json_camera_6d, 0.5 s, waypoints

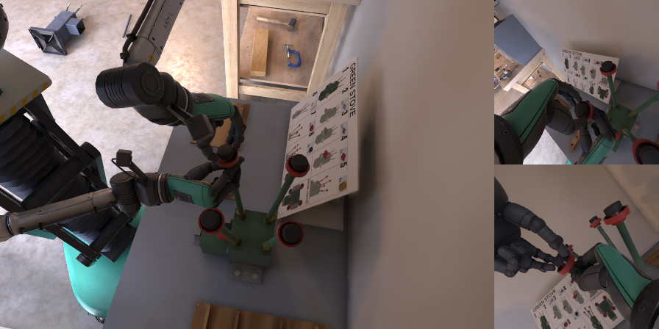R -22 -2 622, 76 -55 35, 64 57 -51, 0, tips 17 46 122, 25 53 126, 5 41 118, -10 43 56, -22 42 51. L -42 -29 569, 10 63 77, -67 61 -41, 31, tips 15 -24 124, 24 -70 126, 6 -70 125, -10 -40 63, -22 -40 57. Base. Camera 883, 2 -49 -87
{"right": {"position": [-0.022, -0.002, 0.622], "rotation": [-0.079, -0.610, -0.788, 0.641, 0.574, -0.509], "gripper": 0.000, "thumb": [0.017, 0.046, 0.122], "index": [0.025, 0.053, 0.126], "middle": [0.005, 0.041, 0.118], "ring": [-0.010, 0.043, 0.056], "little": [-0.022, 0.042, 0.051]}, "left": {"position": [-0.042, -0.029, 0.569], "rotation": [0.733, 0.478, -0.485, -0.673, 0.612, -0.415], "gripper": 0.031, "thumb": [0.015, -0.024, 0.124], "index": [0.024, -0.070, 0.126], "middle": [0.006, -0.070, 0.125], "ring": [-0.010, -0.040, 0.063], "little": [-0.022, -0.040, 0.057]}, "base": [0.000, 0.000, 0.000]}

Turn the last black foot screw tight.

{"right": {"position": [-0.028, 0.004, 0.618], "rotation": [-0.084, -0.614, -0.785, 0.637, 0.573, -0.516], "gripper": 0.000, "thumb": [0.021, 0.079, 0.100], "index": [0.016, 0.027, 0.114], "middle": [0.005, 0.036, 0.114], "ring": [-0.010, 0.044, 0.055], "little": [-0.021, 0.042, 0.051]}, "left": {"position": [-0.047, -0.027, 0.569], "rotation": [0.873, 0.323, -0.365, -0.478, 0.712, -0.514], "gripper": 0.031, "thumb": [0.015, -0.024, 0.124], "index": [0.024, -0.070, 0.125], "middle": [0.006, -0.070, 0.125], "ring": [-0.010, -0.040, 0.066], "little": [-0.022, -0.039, 0.060]}, "base": [0.000, 0.000, 0.000]}
